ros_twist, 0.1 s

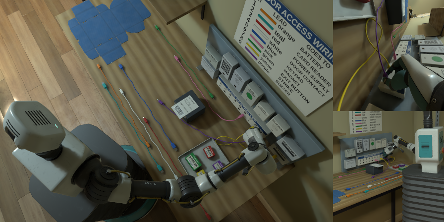R 593 -526 67, 64 -18 -75, 23 97 -4, 0, tips 18 37 124, 16 57 125, 7 45 63, -10 43 56, -22 42 51. Base. Camera 125 -431 1216, 26 26 -93, 62 -79 -5

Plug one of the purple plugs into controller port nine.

twist: {linear: {x: 0.017, y: -0.009, z: -0.001}, angular: {x: -0.04, y: -0.01, z: 0.07}}
gripper: {position: 0.000}
thumb: {thumb_x: 0.000, thumb_y: 0.000, thumb_z: 0.000}
index: {index_x: 0.000, index_y: 0.000, index_z: 0.000}
middle: {middle_x: 0.000, middle_y: 0.000, middle_z: 0.000}
ring: {ring_x: 0.000, ring_y: 0.000, ring_z: 0.000}
little: {little_x: 0.000, little_y: 0.000, little_z: 0.000}
cmd_vel: {linear: {x: 0.000, y: 0.000}, angular: {z: 0.00}}
